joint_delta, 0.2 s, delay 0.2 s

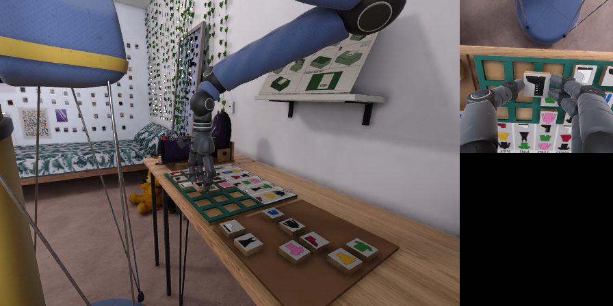R joints 72 37 -118 133 -70 -37 104, 383 -157 814, 0 0 -100, 19 98 0, 44, tips 0 -33 176, 15 33 178, -15 33 178. Torso joints 851. Camera -16 -719 1083, 66 71 -23, 74 -68 4

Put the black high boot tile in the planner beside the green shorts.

R478442504473490491533485t500521493i500484496m500483495
